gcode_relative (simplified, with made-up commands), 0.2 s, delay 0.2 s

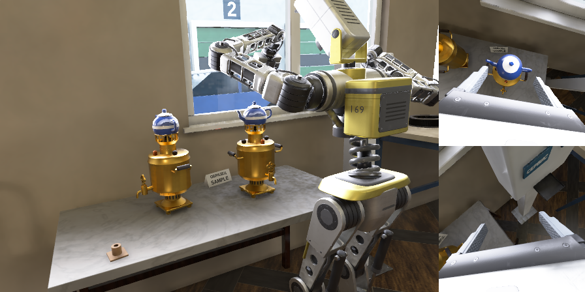R 360 -484 462, 48 -29 -83, -52 -86 0, 110. L 464 44 550, 57 -4 -82, -7 -100 0, 98. Base. Camera -643 836 565, 87 -45 -22, -47 -88 -6

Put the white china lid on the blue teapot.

T2 G91 G1 X-3.6 Y-0.2 Z5.2 A0.0 B0.0 C0.0 S107.9
